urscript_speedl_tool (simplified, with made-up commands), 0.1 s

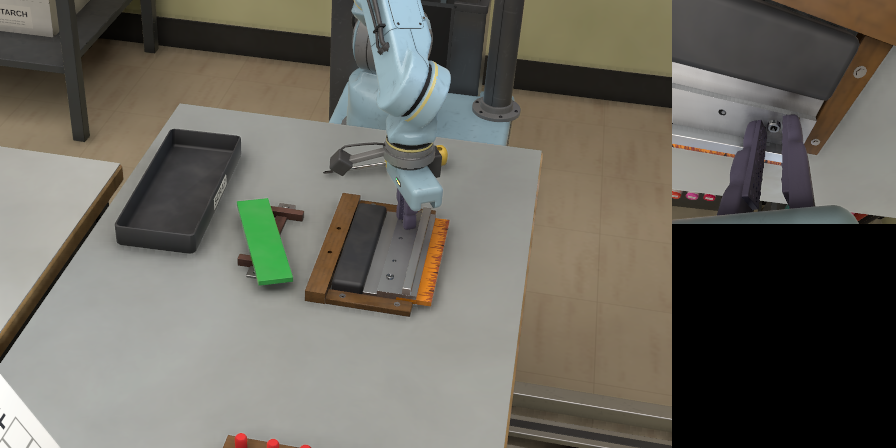R 117 873 1280, 0 100 0, -30 0 95, 14. Camera 903, 1 57 82, 100 -3 0

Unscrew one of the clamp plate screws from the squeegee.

speedl(in_tool([-0.014, 0.002, 0.000, 0.00, -0.02, 2.05]), a=5)
rq_move(204)
